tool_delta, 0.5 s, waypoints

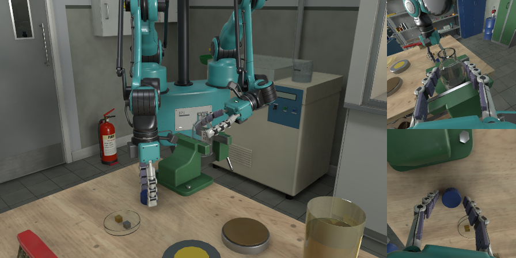R -121 481 821, 0 100 0, 37 0 -93, 64. L 37 360 1012, -82 34 -47, -50 0 87, 64. Camera 505, 0 34 94, 100 -1 0

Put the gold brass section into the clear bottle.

R496502459496503539499 L500500500500500500490
